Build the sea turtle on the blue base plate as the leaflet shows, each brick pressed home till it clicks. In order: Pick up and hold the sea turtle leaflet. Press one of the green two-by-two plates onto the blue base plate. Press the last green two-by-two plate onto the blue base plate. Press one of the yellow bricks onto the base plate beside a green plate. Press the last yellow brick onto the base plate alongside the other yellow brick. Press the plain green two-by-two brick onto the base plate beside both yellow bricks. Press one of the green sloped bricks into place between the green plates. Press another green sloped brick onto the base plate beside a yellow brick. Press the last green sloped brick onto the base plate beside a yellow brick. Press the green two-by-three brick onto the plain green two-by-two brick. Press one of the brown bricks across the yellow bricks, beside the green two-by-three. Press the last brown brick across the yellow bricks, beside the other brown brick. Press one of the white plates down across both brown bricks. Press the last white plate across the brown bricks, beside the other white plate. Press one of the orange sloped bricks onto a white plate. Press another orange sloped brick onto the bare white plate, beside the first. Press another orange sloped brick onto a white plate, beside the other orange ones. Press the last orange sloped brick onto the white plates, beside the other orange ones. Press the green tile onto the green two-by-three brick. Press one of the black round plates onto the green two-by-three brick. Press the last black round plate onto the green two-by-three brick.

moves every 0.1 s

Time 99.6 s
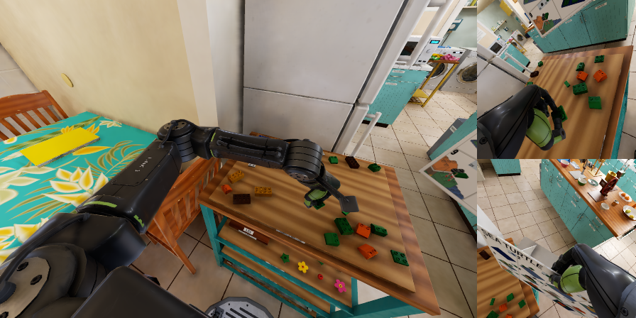C541 R657518284465591522593532517000t516540624i521553625m504553625r488552621l473550609e618518223 L555601317500600500410500457007t518470606i518438608m506457568r490458561l479460555e460558334 E524541

B504523419
B503522421
B503522424
B503521428
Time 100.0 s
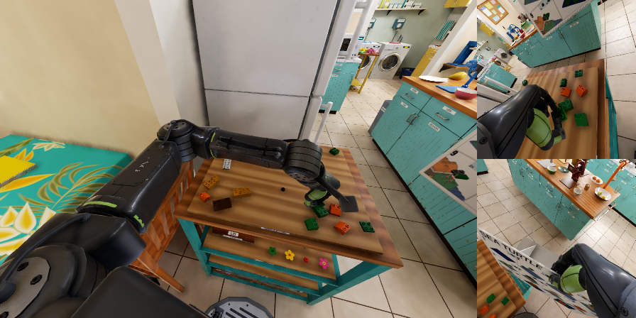C541 R657519284465591522593532517000t516540624i522553626m504553625r488552621l473550609e619518226 L555601317500600500410500457007t518470606i518438608m506457568r490458561l479460555e457558333 E524541

B503519434
B502517440
B502515446
Rt502519492i498486493 B502513453
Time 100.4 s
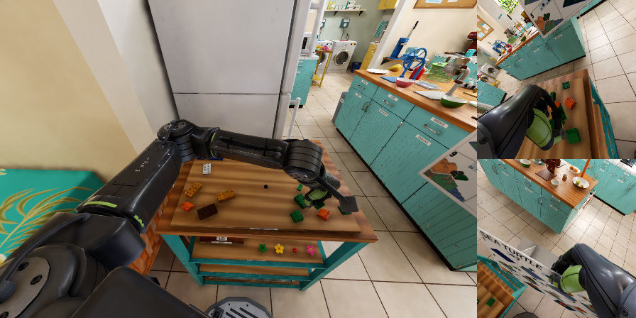C541 R657519284465591522593532517000t516540624i522553626m504553625r488552621l473550609e619518225 L555601317500600500410500457007t518470606i518438608m506457568r490458561l479460555e458558333 E524541

B502511461
B501509470
B500506478
B500504487
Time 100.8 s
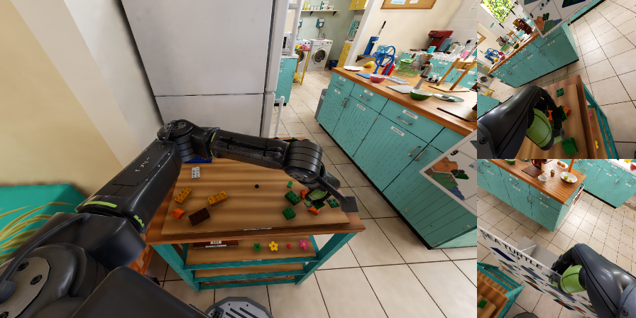C541 R657519283465591522593532517000t516540624i522553625m504553625r488552621l473550609e618518222 L555601317500600500410500457007t518470606i518438608m506457568r490458561l479460555e460558334 E524541

hold
L499499499
hold
hold
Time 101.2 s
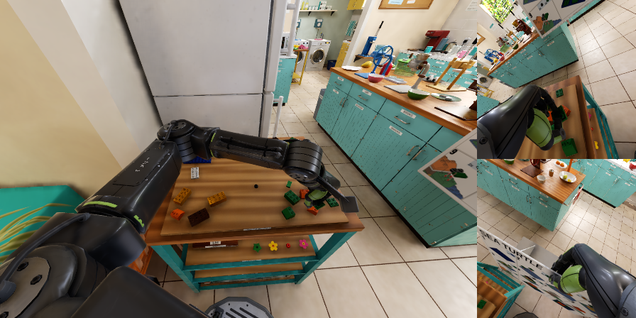C541 R657519284465591522593532517000t516540624i522553625m504553625r488552621l473550609e618518223 L555601317500600500410500457007t518470606i518438608m506457568r490458561l479460555e460558334 E524541

hold
L490500506500499500500
L480501515500496500500
L469503525500492500500
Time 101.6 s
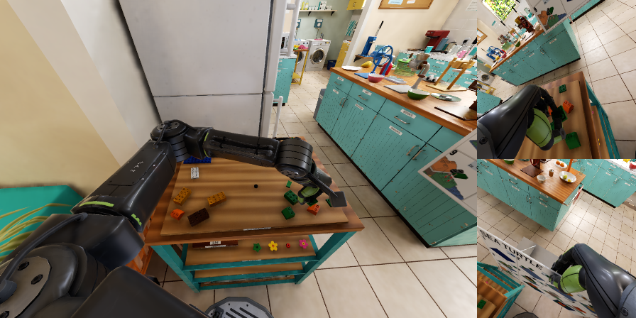C541 R657519284465591522593532517000t516540624i522553625m504553625r488552621l473550609e618518223 L549602321500600500411500454007t518470606i518438608m506457568r490458561l479460555e455559335 E524541

L461504532500488500500
L457504535500487500500
L457504534500488500500e459501496
L458504534500489500500e461500494
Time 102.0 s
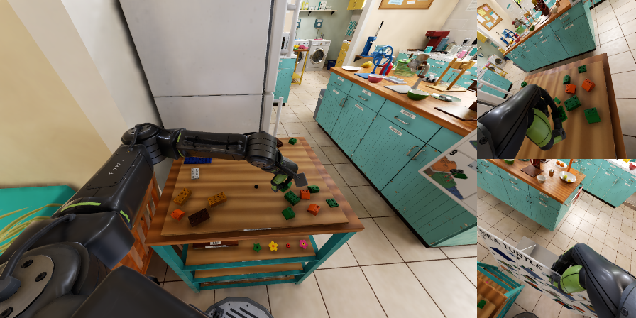C541 R657519283465591522593532517000t516540624i522553625m504553625r488552621l473550609e619519222 L532605336501600500421500438007t518470606i518438608m506457568r490458561l479460555e438561334 E524541

L459504534500489500500e462498493
L458505535500488500500
L457503536501488500500
L457503535500489500500
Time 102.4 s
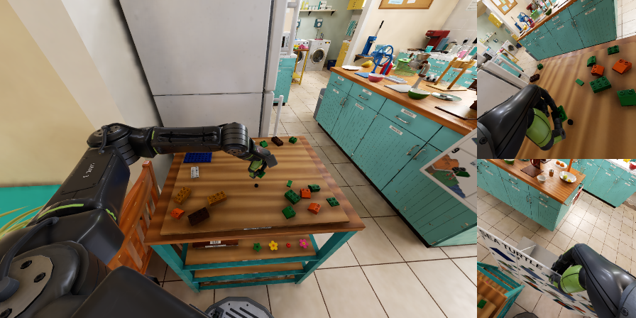C541 R657517283465591522593532517000t516540624i522553625m504553625r488552621l473550609e618517223 L516605350501600500432501427007t518470606i518438608m506457568r490458561l479460555e421559330 E524541

L457505534500489500500
L458505534500488500500e473498487
L458505535500488500500
L458504535501488500500
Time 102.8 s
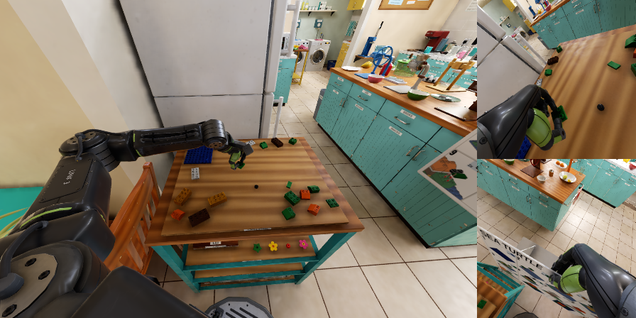C541 R658519283465591522593532517000t516540624i522553625m504553625r488552621l473550609e619518222 L496610367501600500447500415007t518470606i518438608m506457568r490458561l479460555e409561325 E524541

L458505534501488500500
L457504535500488500500
L458504535500489500500
L458505535500489500500
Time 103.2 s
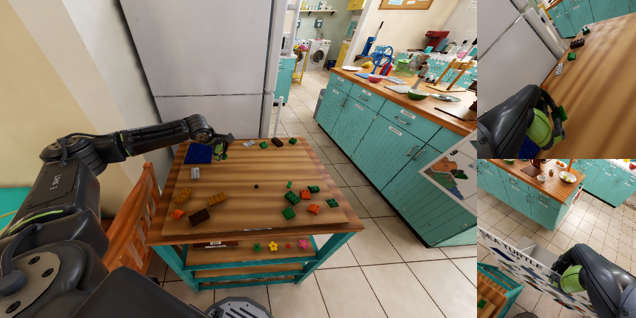C541 R658519283465591522593532517000t516540624i522553625m504553625r488552621l473550609e619518222 L481612381501600500461500408007t518470606i518438608m506457568r490458561l479460555e403561320 E524541

L458505535500488500500i501504498e494498496
R499498499 L458504534501488500500e497498498
L458503534501488500500e499498500
L457504535501488500500i501505497m500499499r500500499l500499499e502500502
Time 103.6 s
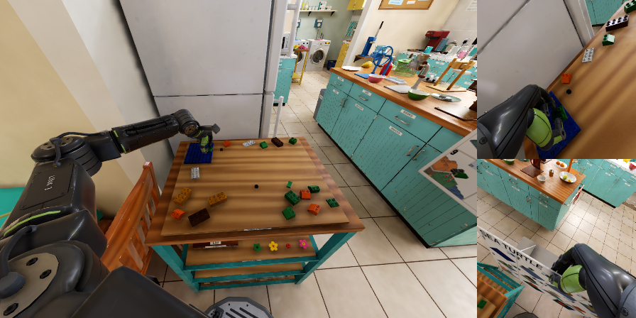C541 R658519283465591522593532517000t516540624i522553625m504553625r488552621l473550609e619518222 L463614396501600500478500402007t518470606i518438608m506457568r490458561l479460555e401560319 E524541

L458505535500489500500t500498499r500500498
L459504534500488500500m500499498l500499498
L460505533501488500500t499497499i501506497m500500497r500499498
L465505529501490500500m500500497r500499498l500499498
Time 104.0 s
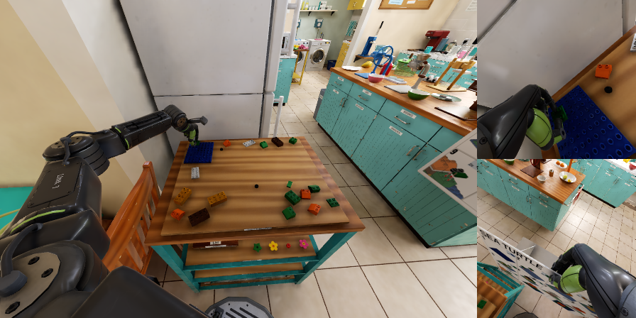C541 R658518283465591522593532517000t516540624i522553625m504553625r488552621l473550609e619518222 L445616412501600500495500400008t518470607i518439608m506455565r490458558l478459553e404561321 E524541

L472506522501492500500r500499498
L483507513501495501500
L492507506i501505498
L498504502t500498498i501504498
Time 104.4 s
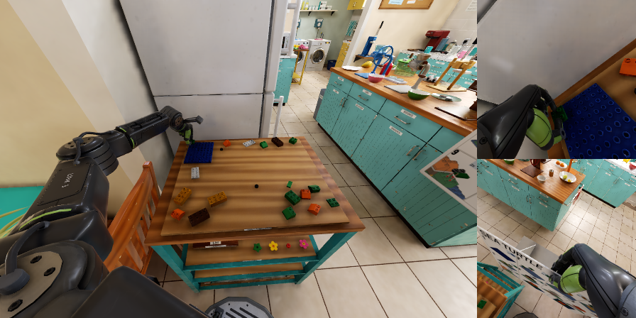C541 R658518283465591522593532517000t516540624i522553625m504553625r488552621l473550609e619518222 L437619418500600501503501400008t518470607i518439608m506455564r490457557l478458551e407563323 E524541

Lt500499499i501503499m500500501r500501501l501501501
Lm500500503r500501502l501501502
Lr500501502
Li500503498m500500503r500500502l500501502
